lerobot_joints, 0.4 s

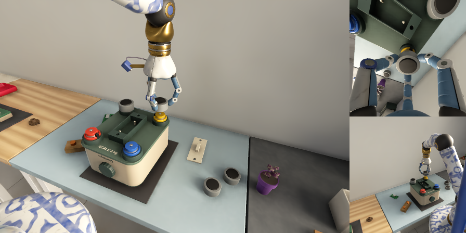R joints -28 27 -37 91 17 68 -19, 534 8 212, 0 0 -100, 99 13 0, 46, tips 0 -31 146, 27 16 146, -26 15 145. Torso joints 542. Base. Camera 133 -267 495, 72 39 -57, 51 -86 5
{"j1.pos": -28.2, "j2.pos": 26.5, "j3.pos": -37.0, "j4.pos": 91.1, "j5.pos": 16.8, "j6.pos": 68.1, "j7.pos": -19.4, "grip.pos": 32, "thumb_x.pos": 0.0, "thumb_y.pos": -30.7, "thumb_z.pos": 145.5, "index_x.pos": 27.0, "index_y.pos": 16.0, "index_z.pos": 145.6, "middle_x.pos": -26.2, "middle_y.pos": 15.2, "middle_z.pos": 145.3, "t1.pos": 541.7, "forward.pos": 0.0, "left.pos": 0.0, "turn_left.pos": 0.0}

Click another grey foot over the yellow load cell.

{"j1.pos": -27.4, "j2.pos": 28.2, "j3.pos": -35.9, "j4.pos": 93.7, "j5.pos": 17.9, "j6.pos": 64.1, "j7.pos": -20.5, "grip.pos": 22, "thumb_x.pos": 0.0, "thumb_y.pos": -8.4, "thumb_z.pos": 135.7, "index_x.pos": -1.0, "index_y.pos": -3.0, "index_z.pos": 129.6, "middle_x.pos": 2.8, "middle_y.pos": 0.1, "middle_z.pos": 130.3, "t1.pos": 541.7, "forward.pos": 0.0, "left.pos": 0.0, "turn_left.pos": 0.0}
